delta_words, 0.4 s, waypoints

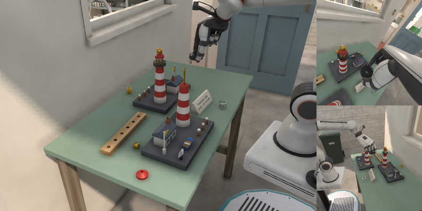R 157 390 1068, -25 97 1, -3 -2 100, 33, tips 21 30 176, 21 104 177, 9 64 89, -14 61 80, -31 59 72. Base. Camera 666, -1 51 86, 100 2 0

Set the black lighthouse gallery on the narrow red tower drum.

R left 54 up 51 near 124 tipnear 1 ccw 10 close 15t501511498i501488498m500500500r500500500l501500500 B500500500
